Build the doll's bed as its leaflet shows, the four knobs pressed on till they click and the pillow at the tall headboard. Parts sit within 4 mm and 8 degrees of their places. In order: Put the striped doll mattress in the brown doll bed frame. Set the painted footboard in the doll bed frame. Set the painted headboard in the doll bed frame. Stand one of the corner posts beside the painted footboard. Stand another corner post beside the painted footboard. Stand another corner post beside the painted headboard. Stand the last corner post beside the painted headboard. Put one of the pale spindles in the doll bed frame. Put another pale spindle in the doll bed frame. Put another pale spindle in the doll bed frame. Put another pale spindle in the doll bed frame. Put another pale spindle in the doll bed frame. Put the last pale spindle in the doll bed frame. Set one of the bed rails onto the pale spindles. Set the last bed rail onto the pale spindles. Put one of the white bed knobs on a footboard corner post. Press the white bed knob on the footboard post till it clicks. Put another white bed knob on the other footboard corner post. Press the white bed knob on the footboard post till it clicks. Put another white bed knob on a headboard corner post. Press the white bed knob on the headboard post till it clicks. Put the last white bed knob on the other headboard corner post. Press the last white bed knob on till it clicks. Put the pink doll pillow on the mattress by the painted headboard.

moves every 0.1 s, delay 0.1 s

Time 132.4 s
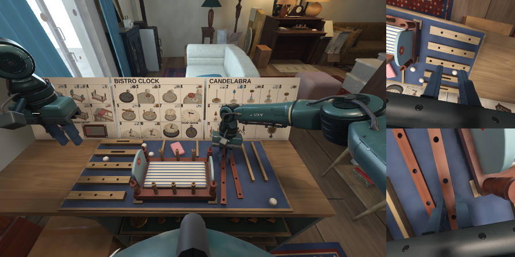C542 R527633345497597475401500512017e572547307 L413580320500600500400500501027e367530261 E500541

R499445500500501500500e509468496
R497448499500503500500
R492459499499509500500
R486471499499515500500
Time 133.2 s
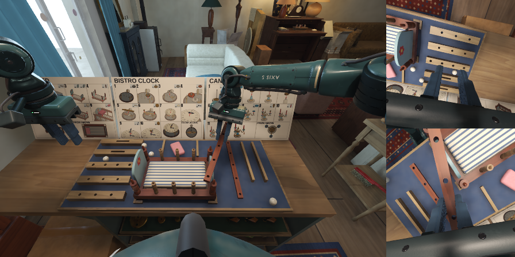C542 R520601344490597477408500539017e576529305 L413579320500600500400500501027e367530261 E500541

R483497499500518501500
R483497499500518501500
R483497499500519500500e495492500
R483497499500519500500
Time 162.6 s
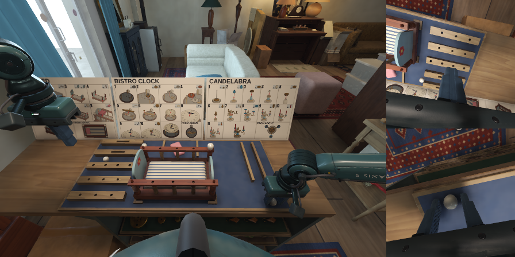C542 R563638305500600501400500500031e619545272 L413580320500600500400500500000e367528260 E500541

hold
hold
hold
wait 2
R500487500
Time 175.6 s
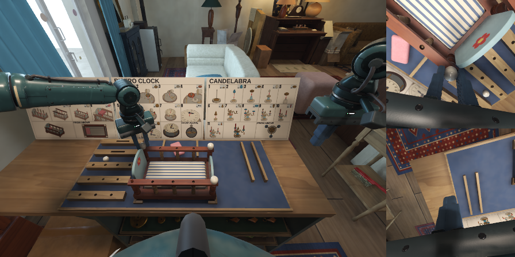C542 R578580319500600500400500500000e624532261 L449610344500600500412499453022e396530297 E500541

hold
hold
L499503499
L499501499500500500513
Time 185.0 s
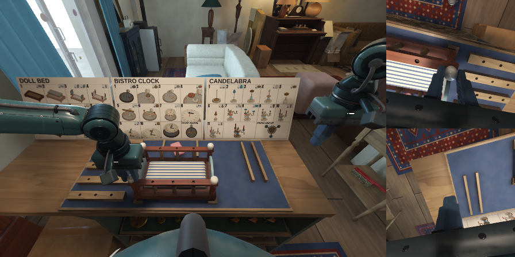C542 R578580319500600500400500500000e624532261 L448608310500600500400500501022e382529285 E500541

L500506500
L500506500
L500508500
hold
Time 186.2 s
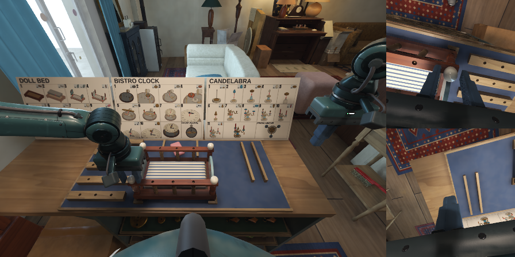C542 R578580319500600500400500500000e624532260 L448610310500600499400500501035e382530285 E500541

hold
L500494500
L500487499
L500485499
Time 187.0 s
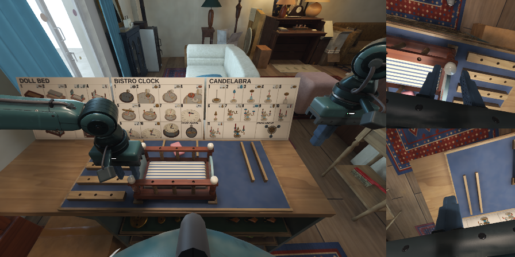C542 R578580319500600500400500500000e624532261 L448604309499600499400499502035e382528284 E500541

L500500500500500500465
hold
hold
hold
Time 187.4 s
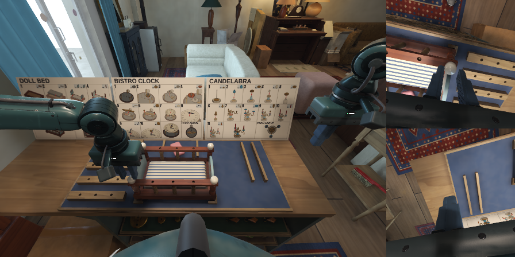C542 R578580319500600500400500500000e624532261 L448604309499600499400499501019e382528284 E500541

hold
hold
hold
L500502500
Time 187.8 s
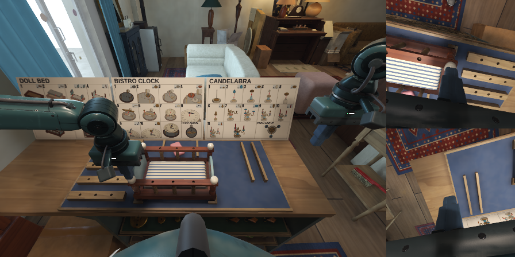C542 R578580319500600500400500500000e624532261 L448604309499600499400499501000e382528284 E500541

L500505500
L500506500e501499501
L500505500
R500500500 L499507500
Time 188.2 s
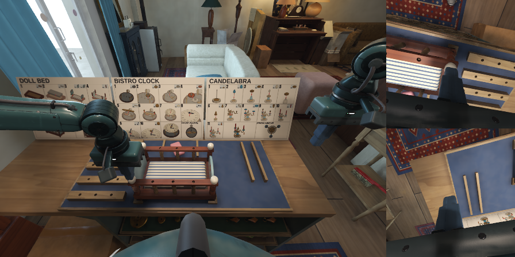C542 R578579319500600500400500500000e624532261 L449605310499600500400499501000e382528285 E500541

L499509500
L499510499
hold
hold
L499496499
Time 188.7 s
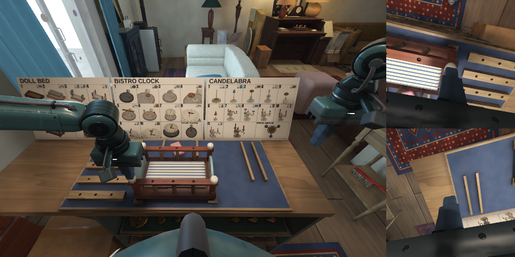C542 R578579319500600500400500500000e624532261 L449605310499600500400499502000e382527285 E500541

L500484501499501500540
L505477512500506500540
L510480521500512500540
L514490528500516500540
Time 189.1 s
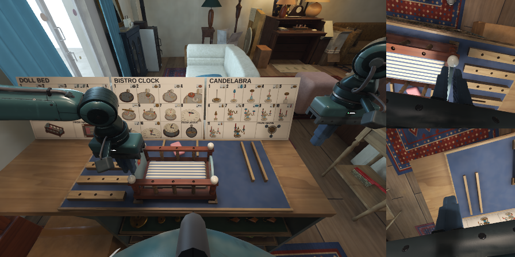C542 R578579319500600500400500500000e624532261 L451598314499600500401499511019e384525286 E500541

L516499531500517500540e521497519
L516502532500518500540e524499520
L517502533500518500540
L517502533501518500540
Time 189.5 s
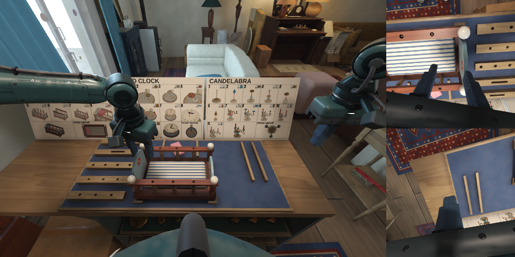C542 R578579319500600500400500500000e624532261 L457598326499600499406500533050e391524292 E500541

L516503532501518500537
L516506532500519500500
L516509533500519499500
L516512533501518499500e527510515
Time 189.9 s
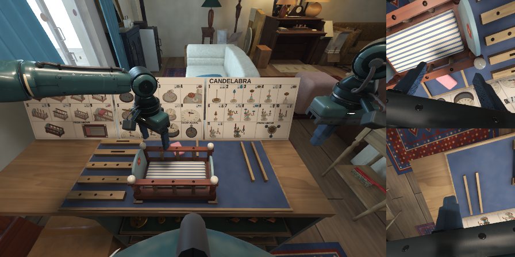C542 R578579319500600500400500500000e624532261 L465600342499600499421500561091e405529301 E500541

L516513533501518500500
L516514532501518500500
L516516532501518500500
L515524531501517500500
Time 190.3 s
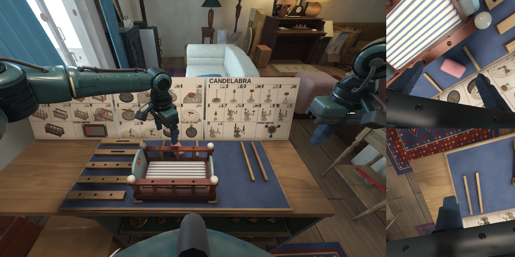C542 R578579319500600500400500500000e624532261 L472606356500600499440500580092e418535307 E500541

L514534528501515500500
L510543521501511500500
L505547512501507500500e523528503
L502541506e517521501
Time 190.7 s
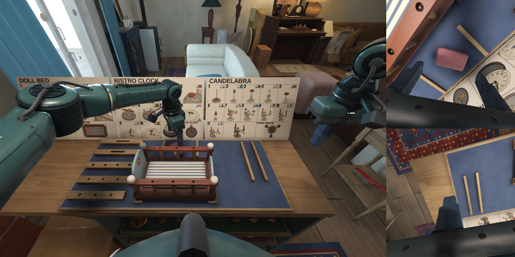C542 R578579319500600500400500500000e624532260 L476623365500600499455501589092e431547310 E500541

L501530503501501500500e512516500
L500516502e506511500
hold
hold
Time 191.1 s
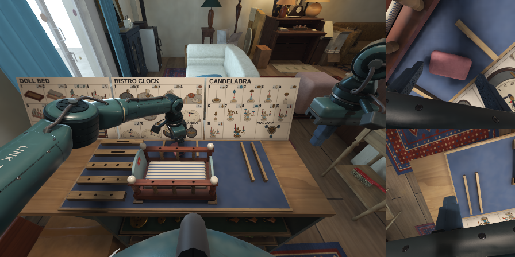C542 R578580319500600500400500500000e624532261 L477632366500600500456500590092e434552309 E500541

hold
L500500500
L500502500
L500510499500501500500
L500518498500502500500
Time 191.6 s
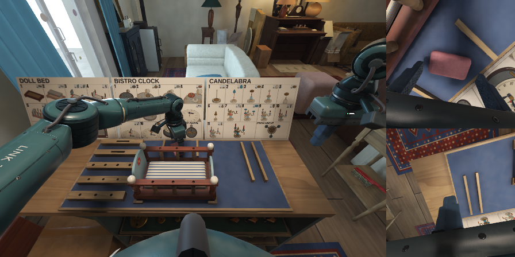C542 R578580319500600500400500500000e624532261 L477632366500600500456500590092e434552310 E500541

L501518498
L500513499
L500507500
L500503500
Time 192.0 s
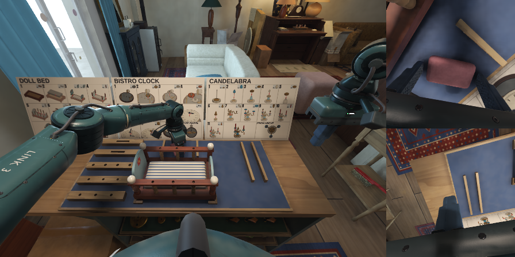C542 R578580319500600500400500500000e624532260 L477639365500600500457500590092e436557309 E500541

hold
L500500500500500500460
L500500500500500500460
L500500500500500500460
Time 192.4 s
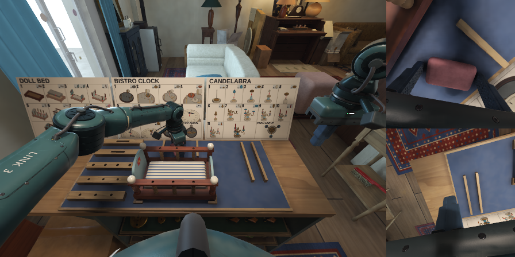C542 R578580319500600500400500500000e624532261 L477640365500600500457500590089e436557309 E500541

L500500500500500500460
L500500500500500500490
L500500500500500500490
L500500500500500500490
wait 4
L500485500
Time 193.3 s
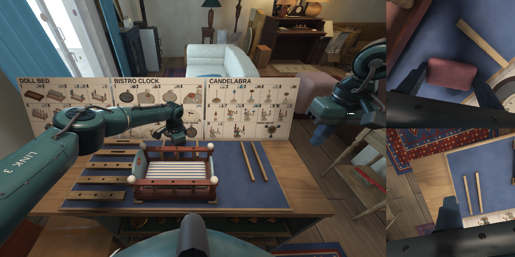C542 R578580319500600500400500500000e624532261 L477640365500600500457500590077e436557309 E500541

L500469499
L499456497500501500500e485470503
L498449495499502500500
L496445492499503500500
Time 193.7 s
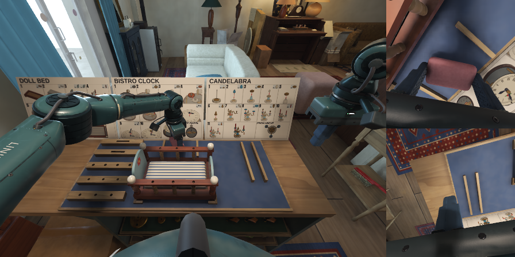C542 R578580319500600500400500500000e624532260 L477625365500600500458499591077e431550310 E500541

L494448486500504500500
L488465473500509500500e467471492
L482482459499514500500e459479488
L478493451499516500500e455487484
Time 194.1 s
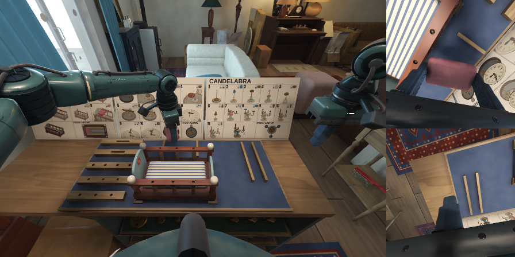C542 R578580319500600500400500500000e624532261 L473607356500600501468499595077e420536308 E500541

L476497449499516500500e457492482
L476499449499516501500e460494480
L478503451499516501500e465496480
L485520464499512500500e477505487
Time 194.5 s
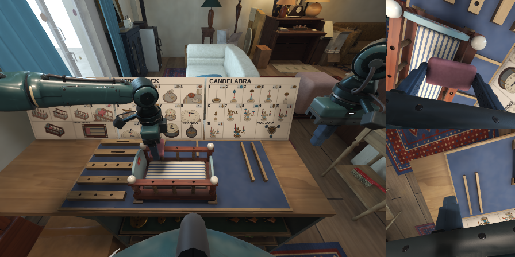C542 R578580319500600500400500500000e624532261 L462605332500600501494499600077e397531298 E500541

L491536480499507500500
L496539492
L499531498
L500517499
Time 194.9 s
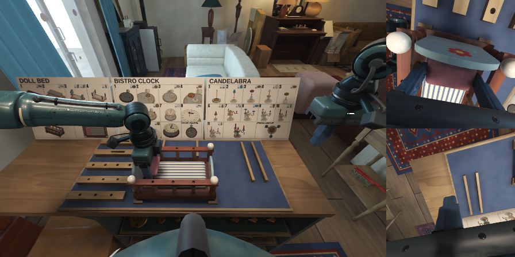C542 R578580319500600500400500500000e624532260 L459620326500600500501500600077e396538297 E500541

hold
L500501500
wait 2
L501501500
L501502501
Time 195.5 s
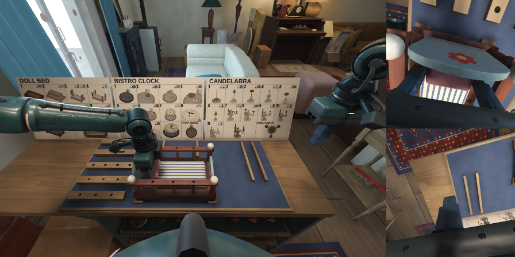C542 R578580319500600500400500500000e624532260 L459621326500600500501500600077e396539298 E500541

L501504501
L500505500
L500505500
L500504500
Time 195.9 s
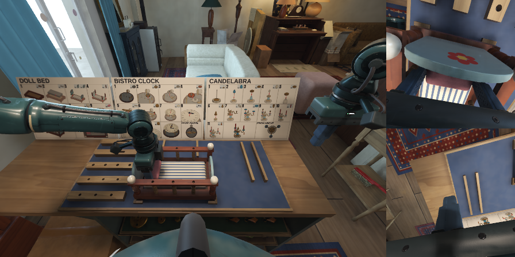C542 R578580319500600500400500500000e624532260 L459623326499600500501500600077e396539298 E500541

L500504500
L500504500
L500503500
hold
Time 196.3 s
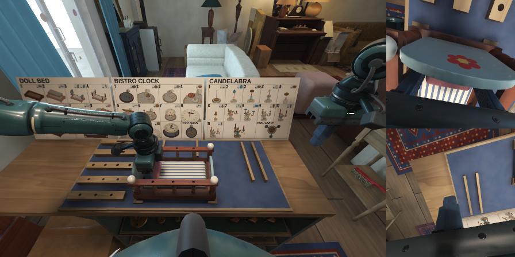C542 R578580319500600500400500500000e624532261 L459625326500600500501500600077e396540298 E500541

L500500500
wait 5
L500500500500500500510
L500500500500500500505
hold
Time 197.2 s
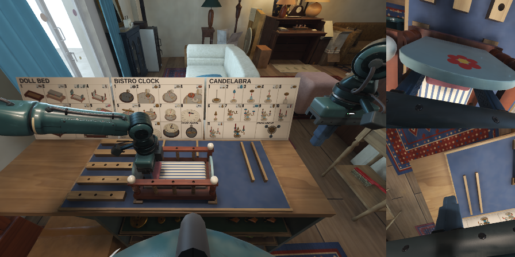C542 R578580319500600500400500500000e624532261 L459625326500600500501500600077e396540298 E500541

hold
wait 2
L500488500
L499474500
L499461499
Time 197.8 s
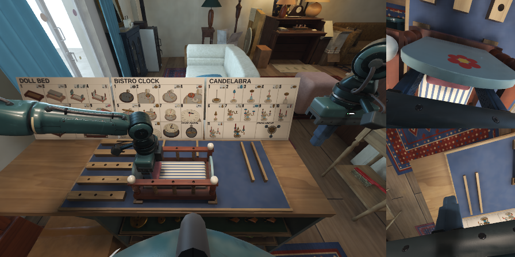C542 R578580319500600500400500500000e624532260 L459621326500600500501500600082e395538297 E500541

L497453498
L493450497e490475489
L490451494e488475486
L488451493e488479485
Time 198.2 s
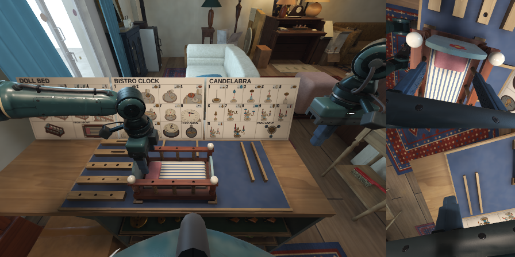C542 R578580319500600500400500500000e624532260 L458604326500600500501500600082e392531294 E500541

L486452493499501500500e488481484
L486453492
L487455492
L489467494
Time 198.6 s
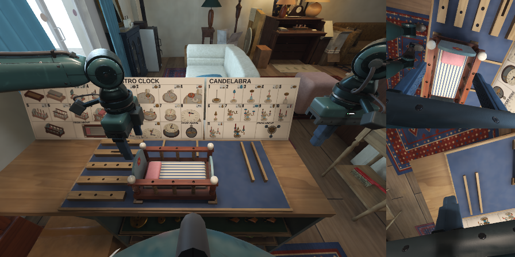C542 R578580319500600500400500500000e624532261 L451580322500600500502500600082e385521285 E500541

L491481495
L495493498
L499498500
hold
